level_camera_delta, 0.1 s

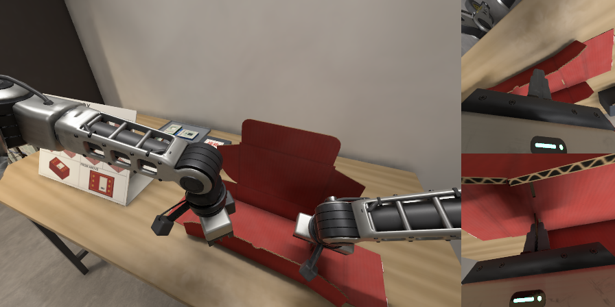R 213 475 280, 17 90 39, -92 0 40, 2. L -30 398 248, 8 99 11, -38 -7 92, 0. Base. Camera 508, 0 59 81, 100 0 0

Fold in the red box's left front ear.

R501514500497499501498 L472509504488470496500 B500500500
